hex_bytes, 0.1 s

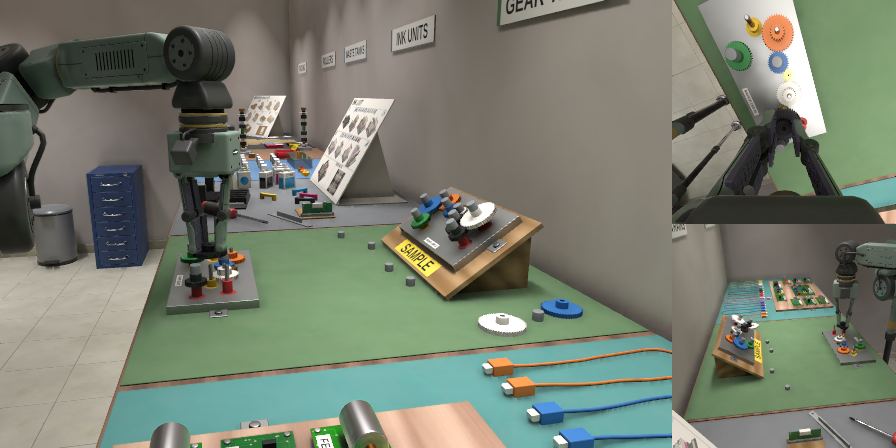R -178 197 741, -1 100 0, 99 0 -14, 19. Base. Camera 1102, 0 23 97, 100 0 0

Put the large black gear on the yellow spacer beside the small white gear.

80080085B800800800FFF800800800
